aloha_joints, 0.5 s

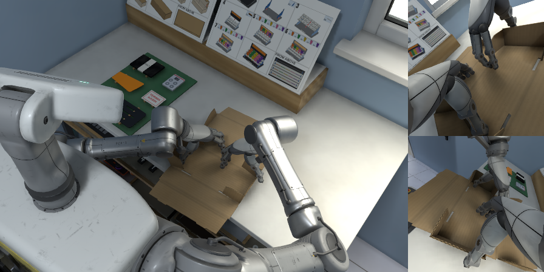R joints 41 29 -45 98 70 -81 -27, 569 -72 819, -14 -15 -98, 6 98 -16, 104, tips 8 -15 130, 25 116 133, 7 116 134, -11 117 130. L joints 23 28 -47 109 19 -68 34, 574 74 791, -2 -6 -100, -89 46 -1, 104, tips 8 20 127, 25 -123 128, 6 -124 128, -12 -124 125. Torso joints 757. Base. Camera -95 -352 1854, 54 34 -77, 55 -84 1
[0.401, 0.482, -0.819, 1.911, 0.330, -1.178, 0.587, 1.00, 0.008, 0.020, 0.127, 0.025, -0.123, 0.128, 0.006, -0.124, 0.128, -0.012, -0.124, 0.125, 0.707, 0.513, -0.780, 1.703, 1.213, -1.417, -0.470, 1.00, 0.008, -0.015, 0.130, 0.025, 0.116, 0.133, 0.007, 0.116, 0.134, -0.011, 0.117, 0.130, 0.757, 0.000, 0.000, 0.000]

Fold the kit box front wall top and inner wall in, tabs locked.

[0.408, 0.480, -0.820, 1.900, 0.346, -1.185, 0.585, 1.00, 0.008, 0.020, 0.128, 0.025, -0.123, 0.128, 0.006, -0.124, 0.129, -0.012, -0.124, 0.126, 0.765, 0.478, -0.865, 1.652, 1.142, -1.492, -0.391, 1.00, 0.008, -0.014, 0.132, 0.025, 0.116, 0.133, 0.007, 0.117, 0.134, -0.011, 0.117, 0.129, 0.756, 0.000, 0.000, 0.000]
